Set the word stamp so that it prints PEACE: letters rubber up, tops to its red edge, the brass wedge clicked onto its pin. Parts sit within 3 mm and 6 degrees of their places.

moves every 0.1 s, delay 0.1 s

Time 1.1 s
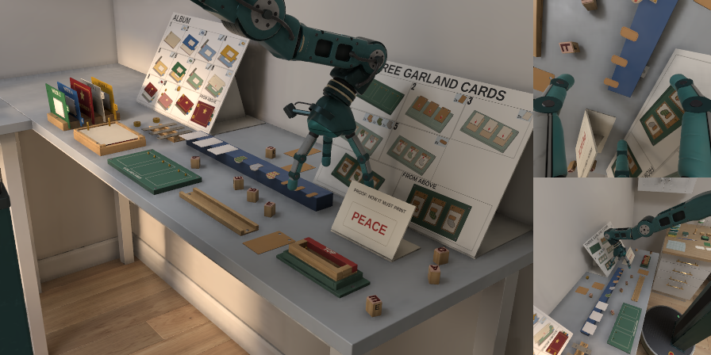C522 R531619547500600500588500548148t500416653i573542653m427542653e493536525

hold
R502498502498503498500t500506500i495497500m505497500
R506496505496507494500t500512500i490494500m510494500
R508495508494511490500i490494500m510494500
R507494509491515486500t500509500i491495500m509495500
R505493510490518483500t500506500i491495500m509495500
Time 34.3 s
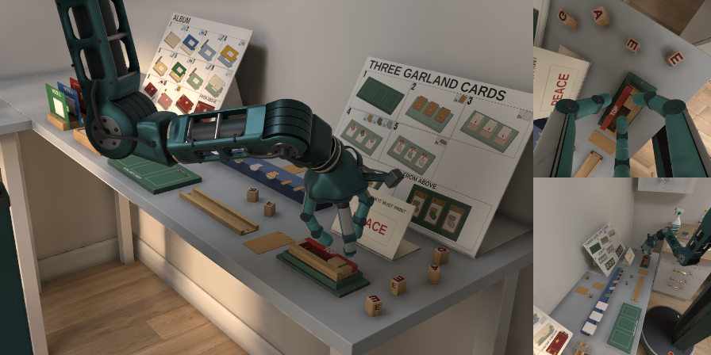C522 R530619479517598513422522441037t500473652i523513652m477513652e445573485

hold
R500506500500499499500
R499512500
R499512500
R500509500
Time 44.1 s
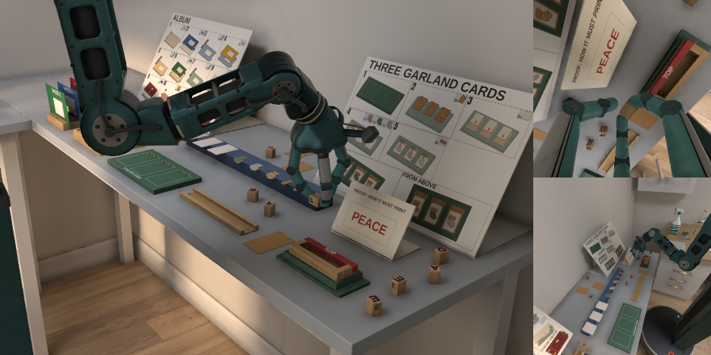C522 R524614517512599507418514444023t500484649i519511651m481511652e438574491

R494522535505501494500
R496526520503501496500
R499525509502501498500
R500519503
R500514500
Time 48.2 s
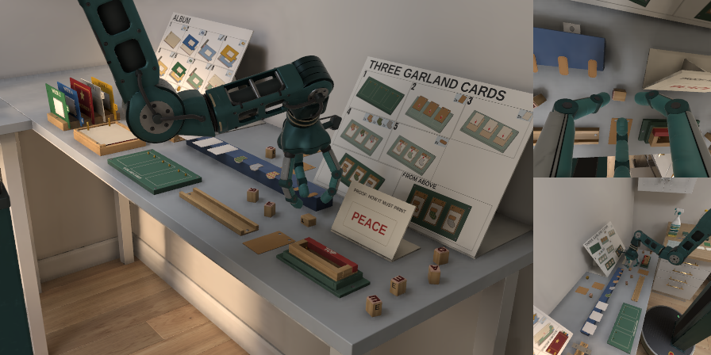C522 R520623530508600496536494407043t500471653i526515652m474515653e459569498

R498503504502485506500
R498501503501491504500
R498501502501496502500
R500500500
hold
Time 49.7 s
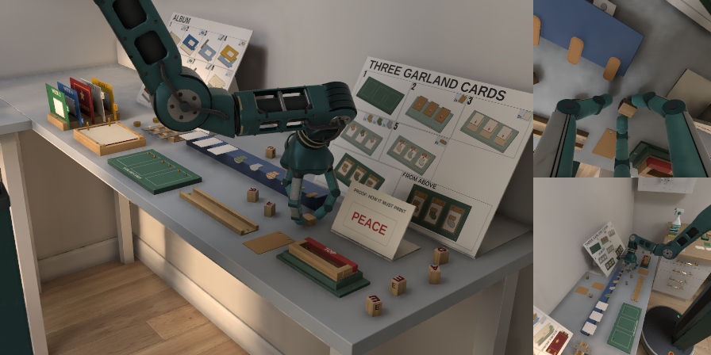C522 R519633531500600500556500417036t500474652i523513652m478513652e465567499

hold
hold
Rt500505500i496498500m504498500
Rt500510500i491495500
Rt500505500
Rt500505500i496498500m504498500
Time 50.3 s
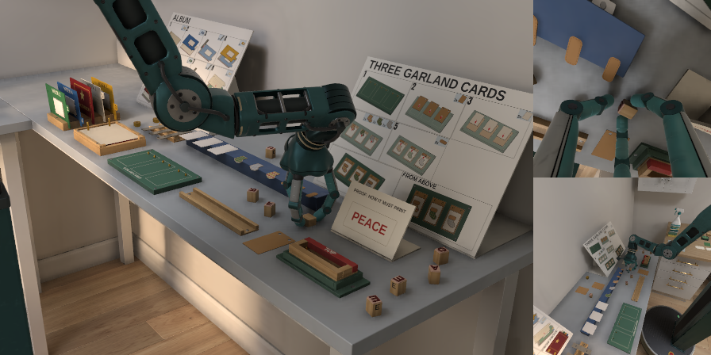C522 R519633531500600500556500417024t500480652i516509652m481511652e465567499

Rt500503500i497499500m504498500
Rt500501500i499499500m501499500
Rt500503498i495497497m504497497
Rt500506497i490494495m509495495
Rt500509495i486492492m513493493
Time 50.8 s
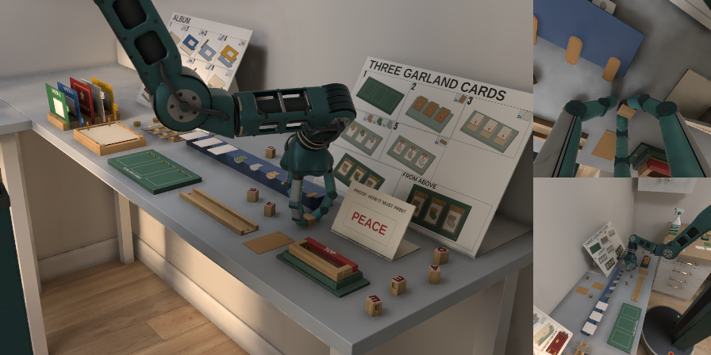C522 R519633531500600500556500417019t500484651i515509652m482510652e465567499

hold
Rt500504498i488493494
Rt500502499i488493494
hold
hold
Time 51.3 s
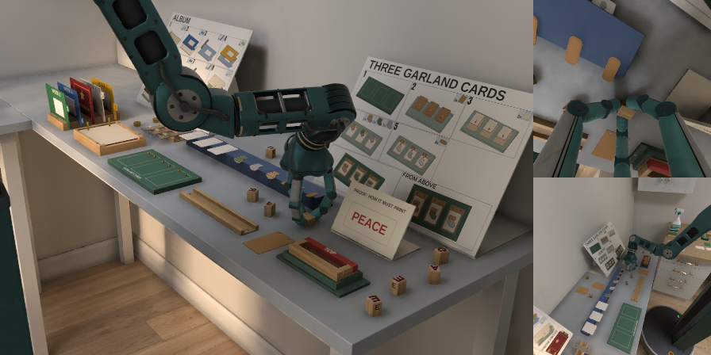C522 R519633531500600500556500417015t500488649i514508651m483510652e465567499

hold
R500495500
R500486500m513493494
R498474502502501501500
R495463506508502502500
R491465512518506502500
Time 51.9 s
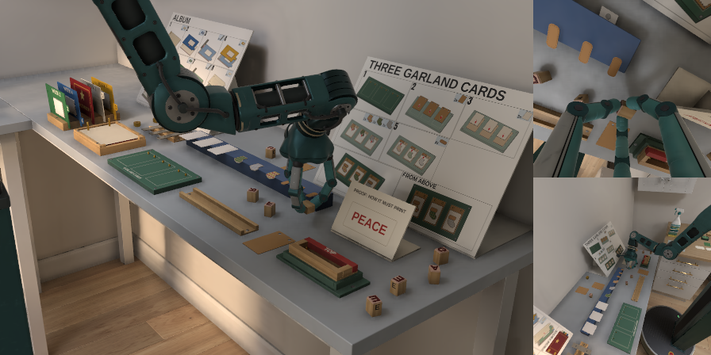C522 R518622533499600506555505416015t500488649i514508651m483510652e464567498

R487477520530511503500
R487486522536517504500
R492490518537522504500
R498492510535526504500
R504494501533530505500
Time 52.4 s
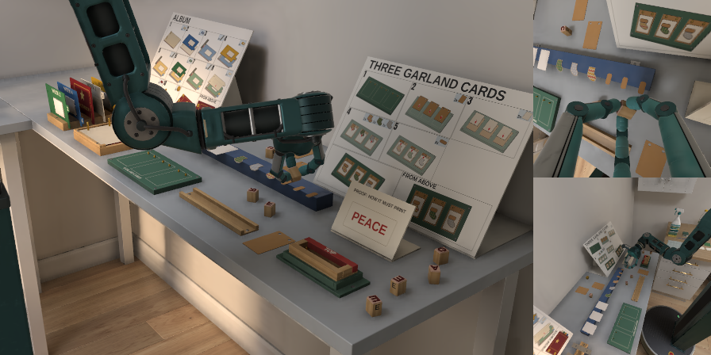C522 R513612543507578562524559423015t500488649i514508651m483510652e448572491

R509498491530532505500
R511505481527533506500
R511514477522531506500
R509524478515525506500i487494493
R505527484509516504500i487494493
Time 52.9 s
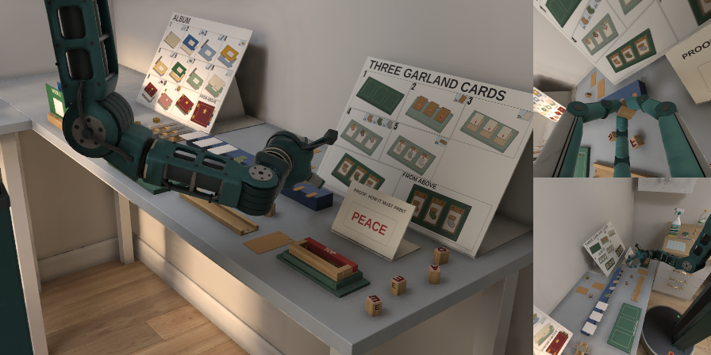C522 R519618534543547577479588458015t500488649i514508651m483510652e434574490

R502523492504508502500i487494493
R501516497501503501500i487494493
R501511499i487494493
R500505500i487494493m513493493
Ri487494493m513493493
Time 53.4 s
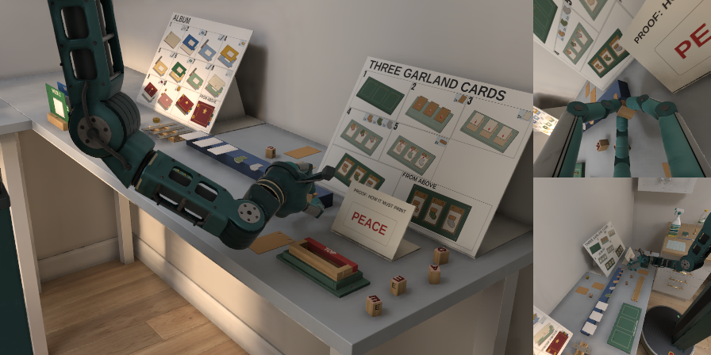C522 R520624533546545577477589461015t500488649i514508651m483510652e437574489

R499501500i487494493m513493493
Rt500502500i487494494m513494494
Ri487494494m513494494
R501502500i487494493
R500506500t500502499i487494493m513494494
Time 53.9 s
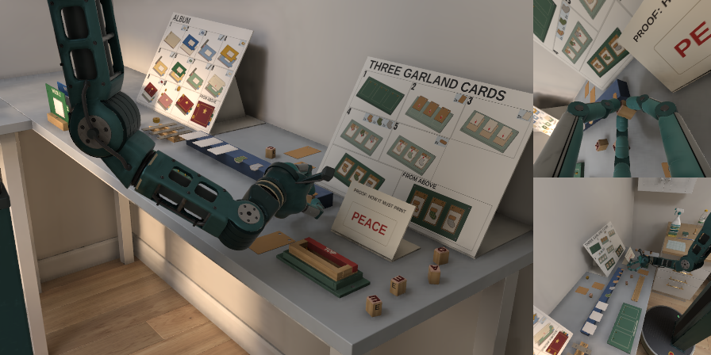C522 R520625533546545577476589461015t500488650i514508651m483510651e438574489

R500508501i487494493m513494494
R500509500i487494493m513494493
R500508500i487494493m513494494
R500506500i487494493m513494494
R500505500i487494493m513494494
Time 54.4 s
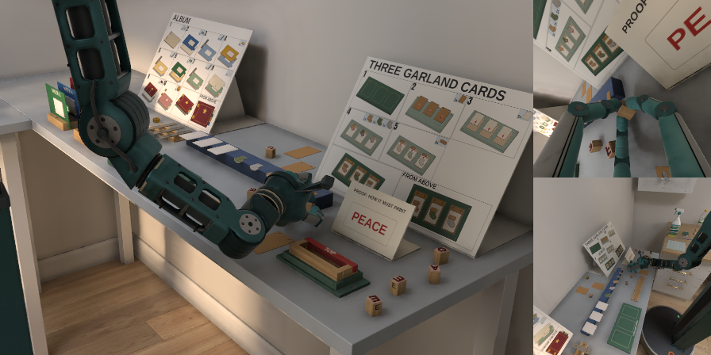C522 R520629533546545577477589461015t500488650i514508651m483510651e442573488

R500504499i487494493m513494494
R500503499i487494493m513494494
R499502498i487494493m513494494
R498502498i487494493m513494494
R498501498i487494493m513494494
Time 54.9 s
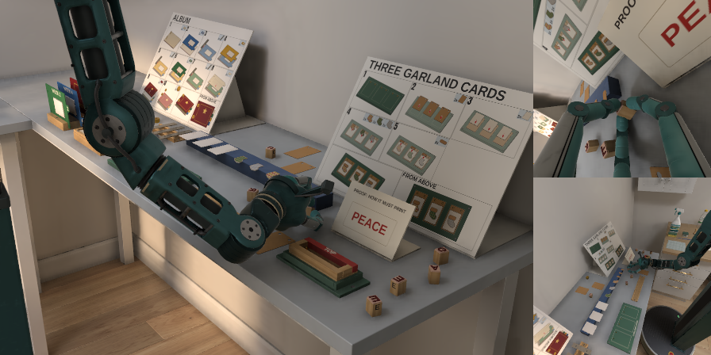C522 R520631532546545577477589461015t500488650i514508651m483510651e443573488

Ri487494493m513494494
R500500499i487494493m513494494
Ri487495493m513494494
R500500500i487495493m513494494
Ri487495493m513494494
Ri487495494m513494494
R499501499i487495494m513494494
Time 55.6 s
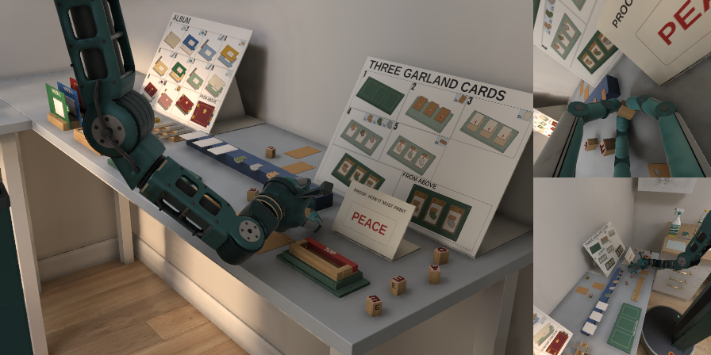C522 R519631531546545576476589461015t500488650i514508651m483510652e443573488

Ri487495494m513494494
R499502499i487495493m513494494
R499502498i486495493m513494494
R498502498i486495493m513494494
R499501498i486495493m513494494
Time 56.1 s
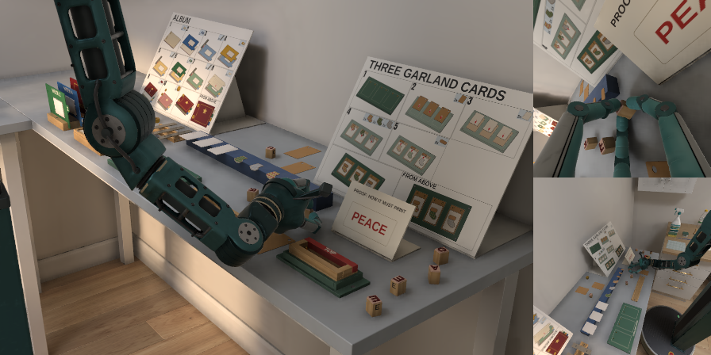C522 R519631531546545577477589461015t500488650i514508651m483510651e443573488

Ri487495493m513494494
Ri486495493m513494494
Ri486495493m513494494
Ri486495493m513494494
Rt500501499i493497497m507497497
Rt500501500i499500500m501500500
R499500500t500499500i501500500m499500500
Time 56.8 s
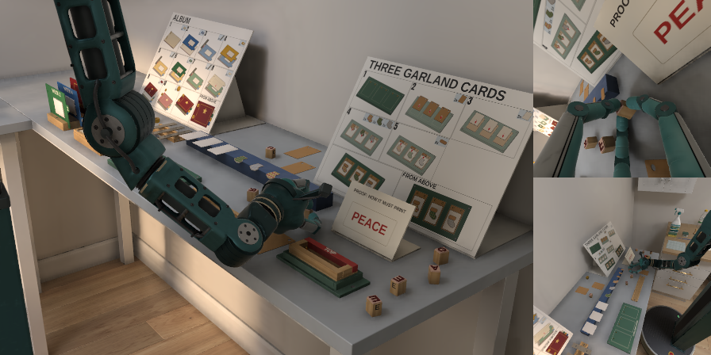C522 R519631530546545577477589461016t500488649i514508652m483510652e443573488

Rt500498500i501501500m499501500
Rt500497500i502501499m498501499
R500499500t500497500m498501499
Rt500488502i509505500m492505500
R500499500t500486502i510506501m491505501
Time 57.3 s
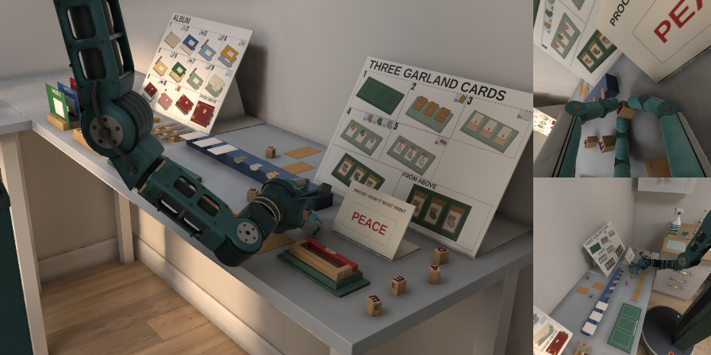C522 R519631530546546576476589461025t500483650i518510651m479512651e442573488

R499496498t500487502m493504501
R498492496m498501501
R496488493
R494483490
R493482489t500499500
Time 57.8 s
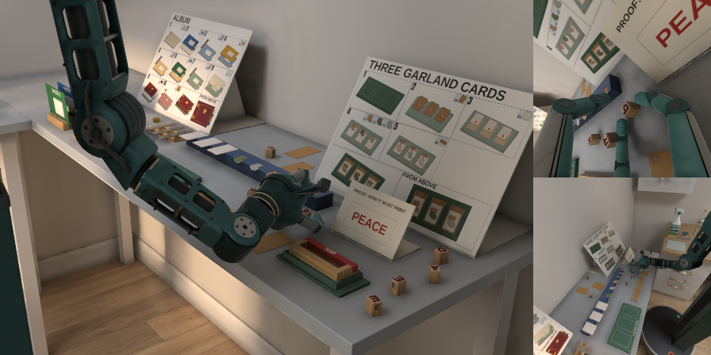C522 R517626528546546576476589461044t500470652i526515652m473516653e436574489

R494486491
R497491495
hold
R500500500
hold
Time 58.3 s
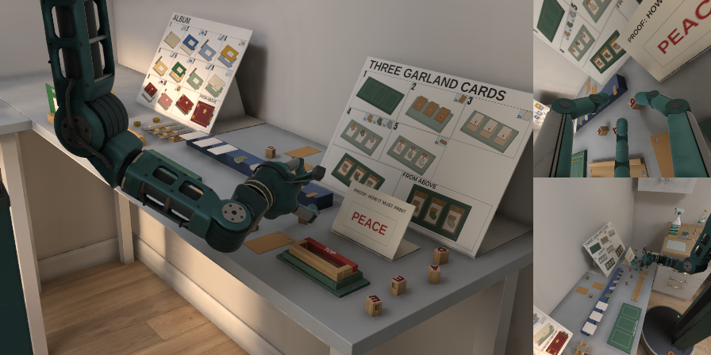C522 R515621525546546576476589461045t500469652i527515652m473515653e432574490

hold
R501497501495496496500t500494500i505503500m495503500
R502494502490491492500t500490500i508505500m492505500
R504493503484486487500
R505492503478482483500
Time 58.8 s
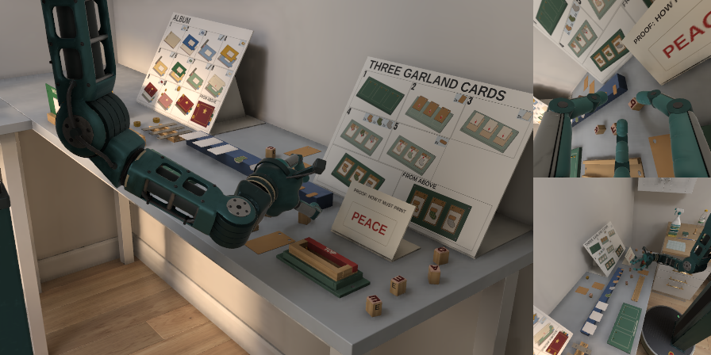C522 R516620525543550575488586450057t500463652i532518652m468518653e434574489

R506491503474479481500
R507492502472477479500
R508492502472476477500
R508493504473476476500
R508493505474476475500
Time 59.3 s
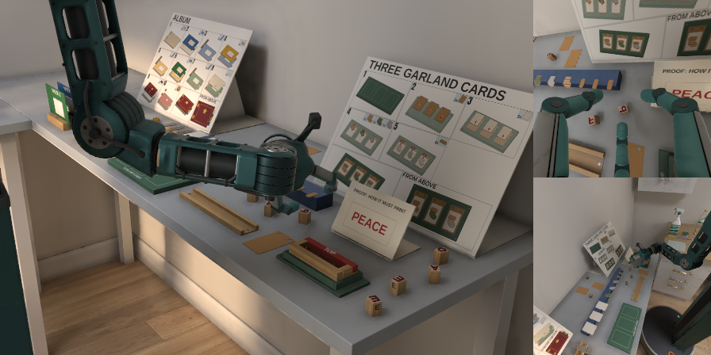C522 R519616526539569561544544422064t500459652i535520652m465520653e441573488

R508494505475476475500
R508494504476475475500
R508494503476475475500
R509492503476475474500
R510489504477474473500
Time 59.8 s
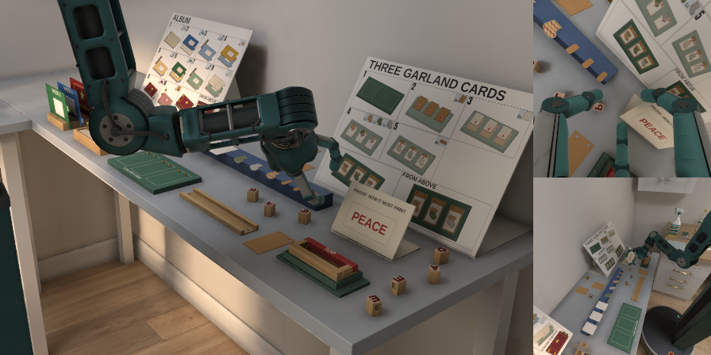C522 R524613528549574546582478448064t500459652i535520652m465520653e445573490

R510486505479473474500
R511485505479472475500
R509488505478470477500
R505493504478469479500
R501500503477467483500
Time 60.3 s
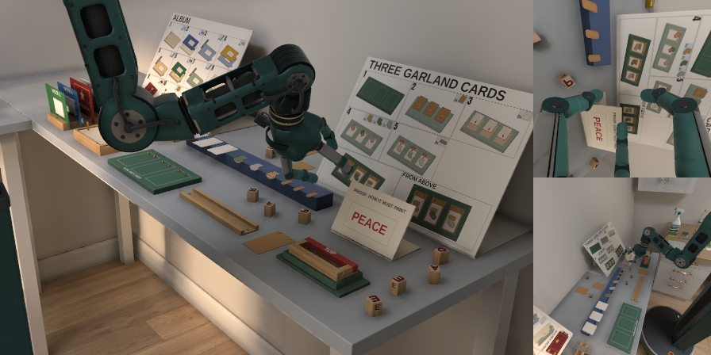C522 R530606531558567547570430513064t500459652i535520652m465520653e446573493

R496506503476466487500
R493508503476465490500
R493507503477464491500
R493506502477464493500
R493505501476464495500
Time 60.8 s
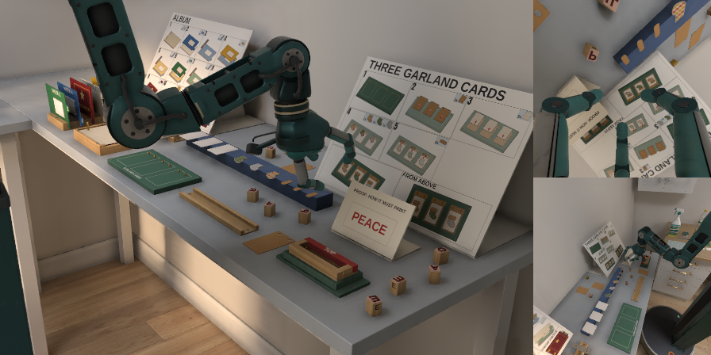C522 R527609532540577549523439576064t500459652i535520652m465520653e448572496

R491506501476464496500
R490508500477465498500
R490508500478469500500
R491507499480473501500
R493508499485479501500
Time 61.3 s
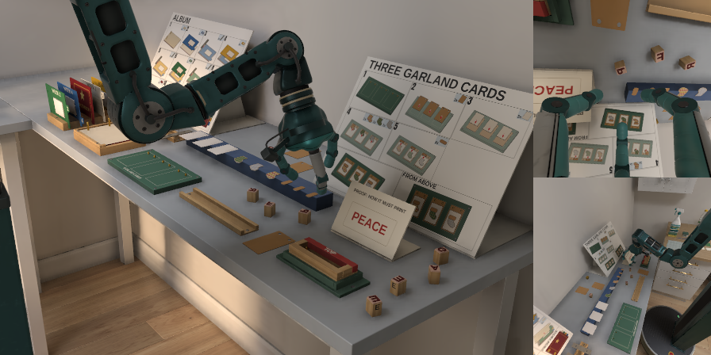C522 R521613532516594530464478591064t500459652i535520652m465520653e450571500

R496510499490486500500
R498511499495493500500
R499510499
R499506500500500500500
hold
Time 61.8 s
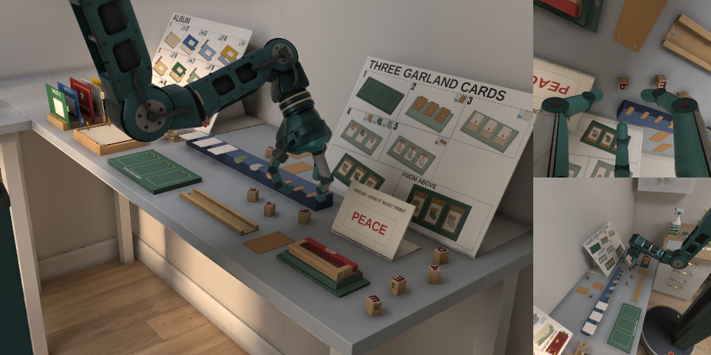C522 R519618531511597519448489585064t500459652i535520652m465520653e449572500

hold
hold
R500505501t500505501i495497500m505497500
R499512502t500510500i490494500m510494500
R499516502t500511500i490494500m511494500
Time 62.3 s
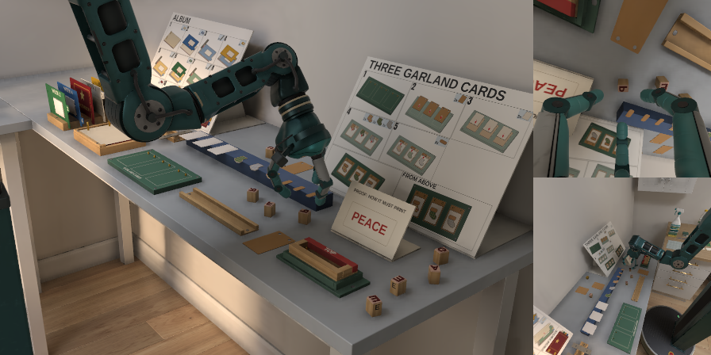C522 R519621532511597519448489585055t500464653i531518652m469518653e448572500

R499518501t500512500i490494500m511494500
R499517501t500512500i489494500m511494500
R499514500t500512500i490494500m510494500
R500509500t500502499i496498498m504498498
R500505500t500506498i492495496m509495496
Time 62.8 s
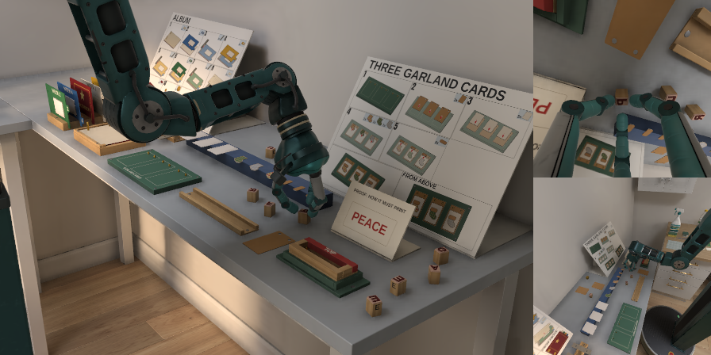C522 R519629532511597519448489585023t500480652i517510653m483510653e448572500

Rt500509496i488493494m512493494
R500501500t500512496i487492494m513492494
Rt500510496
Rm504498498
Rm502499499
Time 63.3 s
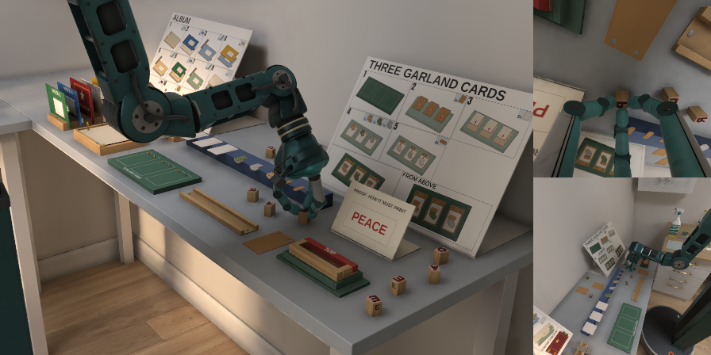C522 R519629532511597519448489585012t500481652i515509651m494504647e448572500

hold
R500499500
R500490500
R501480500501502500500
R504475499508513497500
R507476498514525495500
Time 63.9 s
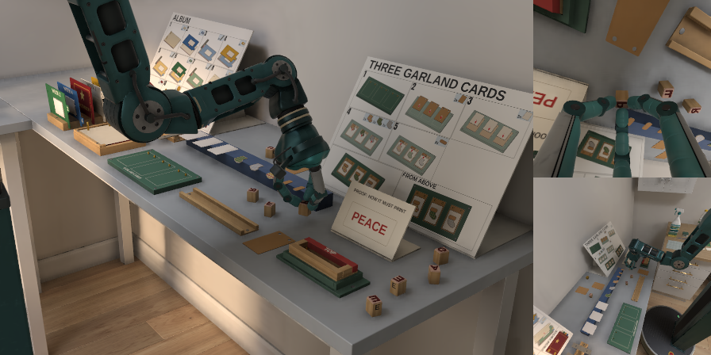C522 R520622532515596523455485588012t500481652i515509651m494504647e447572500

R509479497518534495500
R510481497521538495500
R509482498522539495500
R509482499522539496500i489492494
R510482500522539497500i489492494
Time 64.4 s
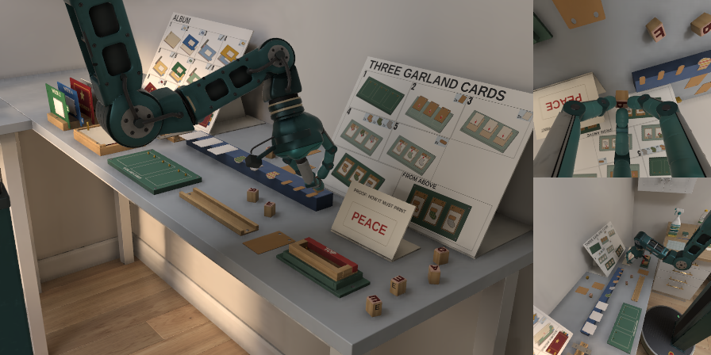C522 R525611531546581537517451586012t500481652i515509651m494504647e445573496

R511482500522539498500i489492494
R514482497523539498500i489492494
R516483494522540499500i489492494
R514487489521540501500i489491494
R512492483520541503500i489491494
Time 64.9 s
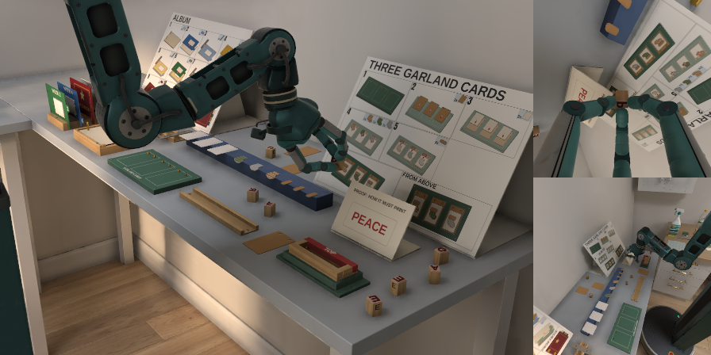C522 R534601527573566518563425519012t500481652i515509651m494504647e446573496

R507498478518541505500i489491494
R502503475517541506500i489491494
R498507473515541507500i489491494
R496510473515542508500i489491494
R496510474515543508500i489491494
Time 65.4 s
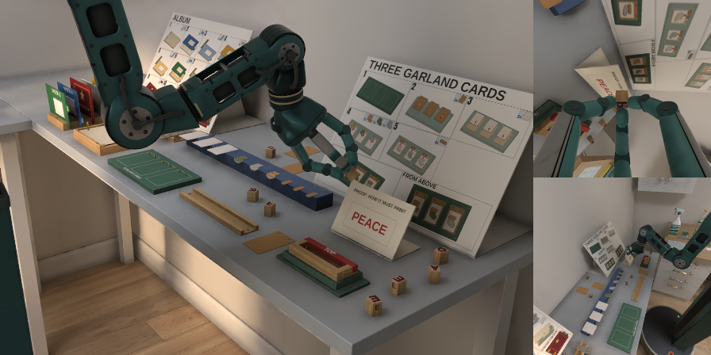C522 R534604514567573486560436452012t500481652i515509651m494504647e447572495

R497510475515542508500i489491494
R498508477515542507500i489491494
R498507478515543506500i489490494
R498506478515543505500i490490494
R498505478515542506500i490490494m501500500
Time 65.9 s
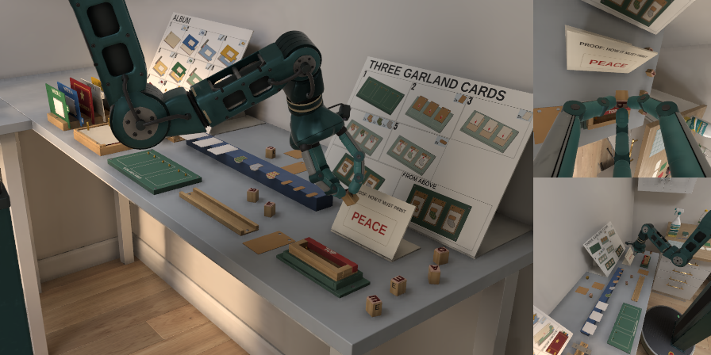C522 R531609499531589467499465406012t500481652i515509651m494504647e451572493

R498504479515541506500t501510495i490490493
R498504479515542506500i489490493
R497504479516542506500i489490493
R497505479516541506500i490490493
R496506479516541506500i490490494
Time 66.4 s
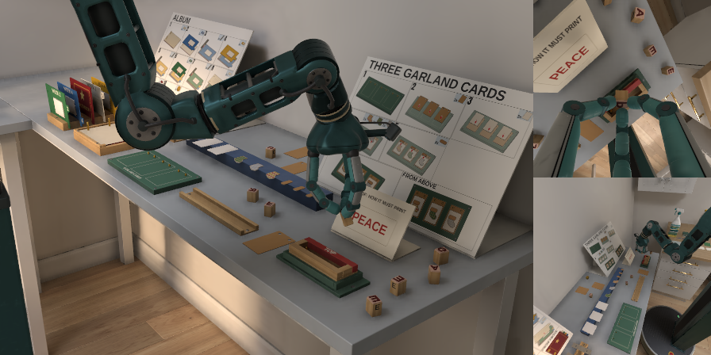C522 R530611489501598482437486424012t500481652i515509651m494504648e455571489

R496506480516540506500i490490494
R496507481515537506500i490490494
R497508483513533505500t501510495i489490493
R498509487510526504500t501510495i489490493
R498511491507519503500t501510495i489490493
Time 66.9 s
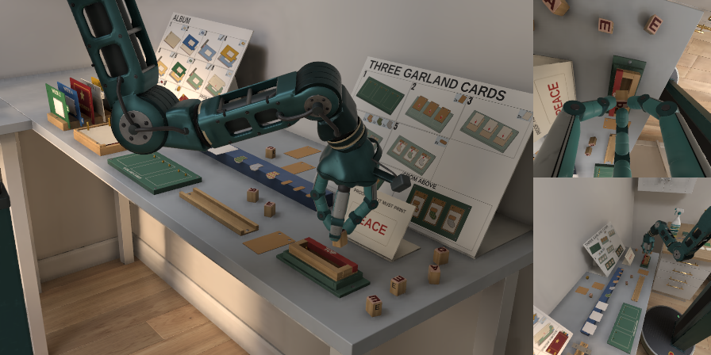C522 R527616480488598514403492476012t500481652i515509651m494504648e454571484

R499511495504510502500i490490493
R499510498i490489493
R500506500i490489493
R500502501499500500500i490490493
Ri490489493
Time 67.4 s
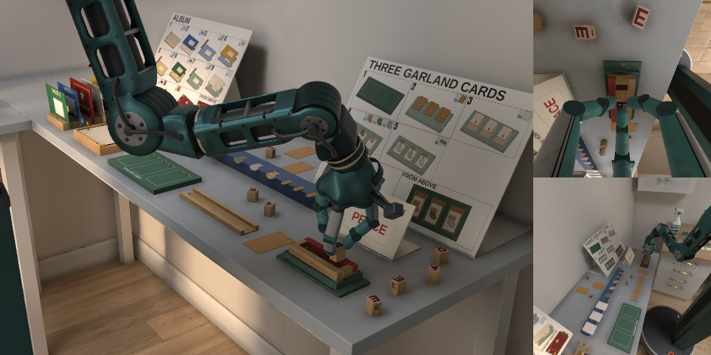C522 R527620479488598518402491485012t500481651i515509651m494504648e454571484

Ri490489493
Ri490489493m500500501
R500502500i490489493
R500504500500501500500t501510496i490489494
R500504500t501510496i490489494
R500503500i490489493m500500499
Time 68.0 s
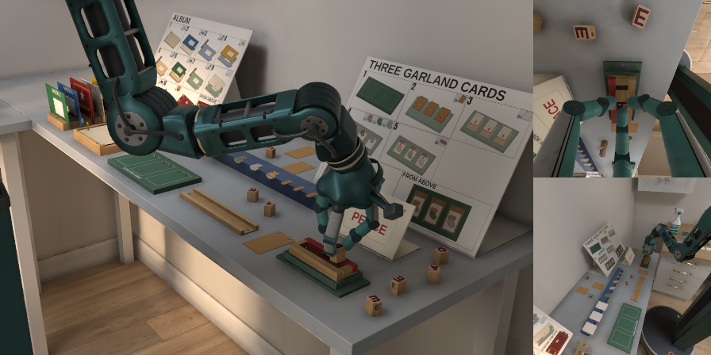C522 R527621479488598518401491486013t500481652i515509651m493504648e453571484

R500504500t501511495i489489493
R500505500t501511495i489489493
R501505499t501510495i490489493
R501506499t501510495i490489493
R501505499t501510495i490489493
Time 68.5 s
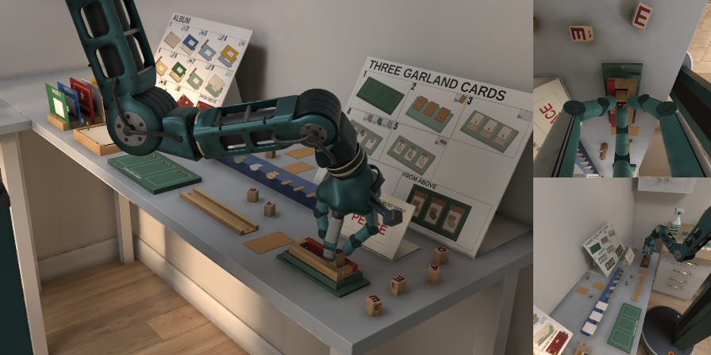C522 R527623479488598518401491486013t500481652i515509651m493504648e454571484

R501503498t501510496i490489494m500500501
R502501498t501510496i490489494
Rt501510496i490489494
Rt501511495i490489493
Rt501511495i490489493m501500499
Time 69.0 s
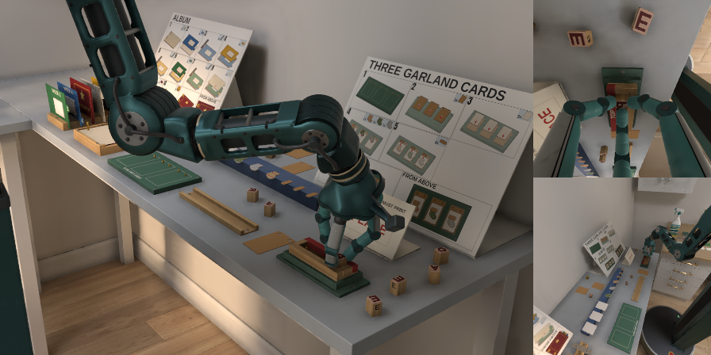C522 R528624478488598518401491486013t500481652i515509651m493504649e454571483

Rt501511495i490489493
Rt501510495i491489493
Rt501508497i493492496
Rt500503499i498497499
R500499500t500499500i501500500m499500500
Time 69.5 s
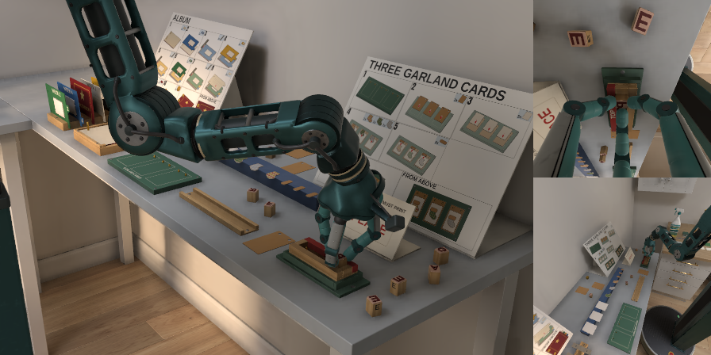C522 R528624478488598518401491486014t500481652i516509652m493504648e454571483

Rt500499500
Rt500498500i501501500m498501501
R500499500t500498500i502501500m497502501
R500497500t500494500i505503500m492505502
R500489500t500489500i510506500m484509503
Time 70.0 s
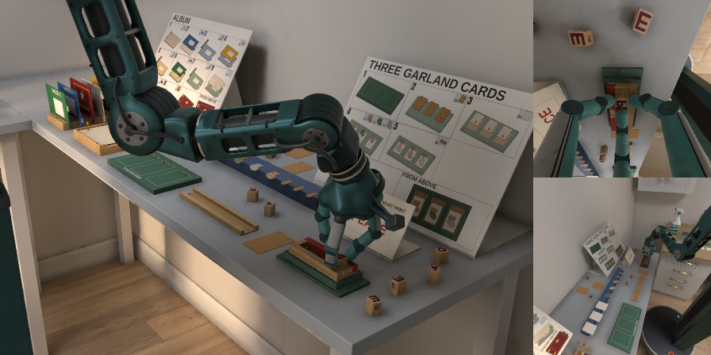C522 R528624478488598518401491486021t500477652i518511652m490506649e454571483

R502481499500497499500t500484500i514508501m480512503
R513480495500486496500t500486500i514508501m481511503
R525484491498474493500m487508501
R532491487495465491500
R531497484493461490500
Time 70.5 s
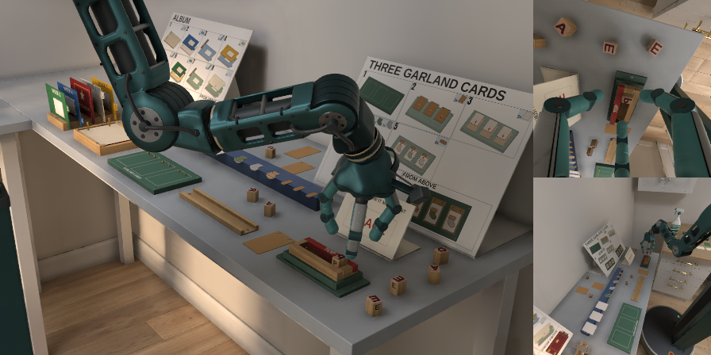C522 R537615474492599511412498452062t500460652i534520653m467519652e464567480

R521498478493459491500
R509498472494460493500
R497498467497463496500
R488499466499467498500
R487503472500475500500
